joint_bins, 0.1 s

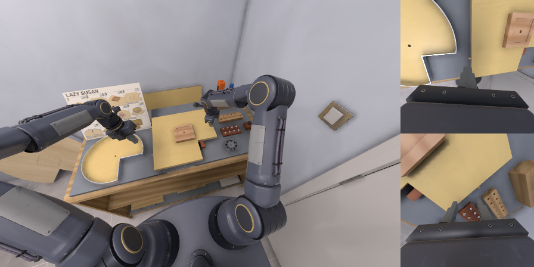R joints -3 44 2 85 -46 49 -26, 586 -230 127, 22 -19 -96, 82 -50 29, 46. L joints 25 32 33 92 -27 63 11, 495 205 191, 0 -23 -97, -10 -97 23, 0. Torso joints 552. Base. Head -14 52. Camera 46 -18 739, 60 -15 -79, -24 -97 0

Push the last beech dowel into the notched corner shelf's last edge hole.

125 134 121 122 110 130 114 106 128 127 127 127 130 128 132 1 128 128 128 128 128 128
